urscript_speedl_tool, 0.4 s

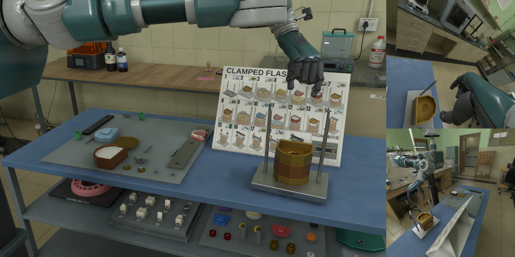R 271 252 790, 0 100 -1, 51 -1 -86, 39, tips 15 10 125, 15 84 126, 6 43 74, -10 40 66, -22 39 59. Base. Camera 1397, -1 41 91, 100 2 0

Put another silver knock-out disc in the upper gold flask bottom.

speedl(in_tool([0.031, -0.103, -0.097, 0.00, 0.00, -0.52]), a=5)
rq_move(151)
set_thumb([0.000, 0.000, 0.000])
set_index([0.000, 0.000, 0.000])
set_middle([0.000, 0.000, 0.000])
set_ring([0.000, 0.000, 0.000])
set_little([0.000, 0.000, 0.000])
set_base([0.000, 0.000, 0.000])
